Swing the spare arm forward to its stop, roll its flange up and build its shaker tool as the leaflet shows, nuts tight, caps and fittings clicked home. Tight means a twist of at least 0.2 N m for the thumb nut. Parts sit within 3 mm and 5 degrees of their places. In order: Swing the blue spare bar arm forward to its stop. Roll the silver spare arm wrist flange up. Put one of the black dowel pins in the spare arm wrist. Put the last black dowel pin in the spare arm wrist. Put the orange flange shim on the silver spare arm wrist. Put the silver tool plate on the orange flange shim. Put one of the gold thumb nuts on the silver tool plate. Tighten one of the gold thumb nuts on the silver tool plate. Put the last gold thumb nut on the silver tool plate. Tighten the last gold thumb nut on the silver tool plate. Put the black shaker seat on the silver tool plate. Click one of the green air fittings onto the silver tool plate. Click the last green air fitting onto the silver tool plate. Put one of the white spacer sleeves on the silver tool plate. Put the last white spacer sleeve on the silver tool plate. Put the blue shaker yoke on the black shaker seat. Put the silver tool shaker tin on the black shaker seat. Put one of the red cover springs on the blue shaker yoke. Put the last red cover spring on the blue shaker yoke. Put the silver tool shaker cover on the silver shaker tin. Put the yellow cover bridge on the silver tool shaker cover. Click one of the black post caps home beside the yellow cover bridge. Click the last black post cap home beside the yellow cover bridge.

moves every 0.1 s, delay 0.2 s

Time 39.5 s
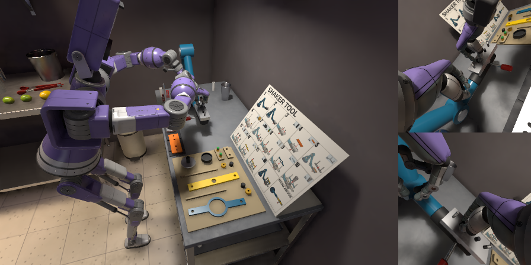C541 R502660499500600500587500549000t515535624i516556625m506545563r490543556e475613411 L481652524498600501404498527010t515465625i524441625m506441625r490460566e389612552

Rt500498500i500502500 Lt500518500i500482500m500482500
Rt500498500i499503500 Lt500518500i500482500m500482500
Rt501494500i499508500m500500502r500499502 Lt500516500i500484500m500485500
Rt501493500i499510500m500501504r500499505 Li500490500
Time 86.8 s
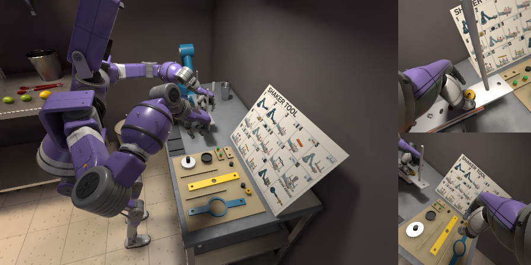C541 R498621391500600500591500541011t515529624i515565625m506543574r490540566e445597316 L510656483505598480403500476033t516489625i515425626m506457574r490460566e426620535

L511501500t500491499
L507499498t502492499
L503500498t503493499
Lt504496500
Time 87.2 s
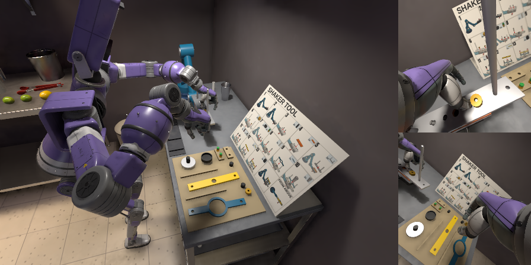C541 R498621391500600500591500541011t515529624i515565625m506543574r490540566e445597316 L515656484505598480403500476027t510483624i515425626m506457574r490460566e429619534

Lt505497500
Lt505499500
L503500495t505501501
L506500490t505502501
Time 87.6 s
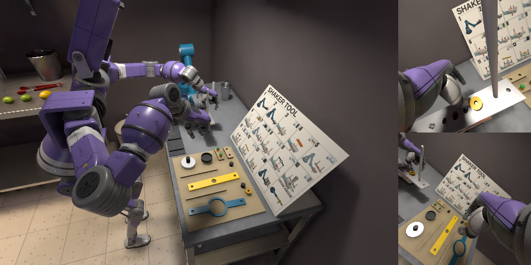C541 R498621391500600500591500541011t515529624i515565625m506543574r490540566e445597316 L515656484505598480403500476021t512477624i515425626m506457574r490460566e429619533

L504500485t505504501
L500501484t506505501
L494501485t506508501
L489502489t505510501
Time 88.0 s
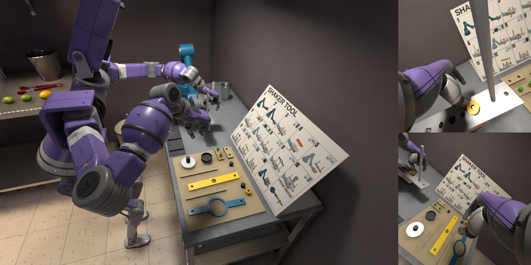C541 R498621391500600500591500541011t515529624i515565625m506543574r490540566e445597316 L517655481505598480403500476017t514473623i515425626m506457574r490460566e432620531

L487502495t501511501
L487502502t498510501
L488501507t496507501
L491500511t496503500
